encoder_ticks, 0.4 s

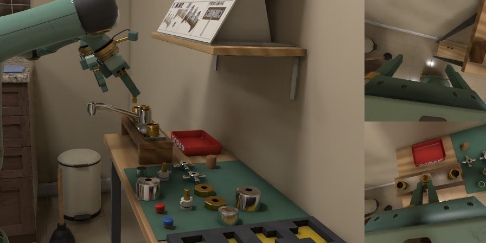R joints 124 22 -101 118 -139 98 68, 521 -49 166, 57 0 -82, 0 -100 0, 13. L joints 73 68 -48 129 113 -117 -87, 473 308 120, 34 0 -94, 0 -100 0, 110. Torso joints 228. Base. Camera 298 -1183 385, 30 92 -25, 95 -30 4
3458,2304,901,3388,462,3168,2819,13,2874,2827,1503,3520,3332,712,1057,110,228,0,0,2048

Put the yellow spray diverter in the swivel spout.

3438,2300,896,3323,464,3132,2776,0,2874,2826,1503,3520,3333,711,1057,110,228,0,0,2048
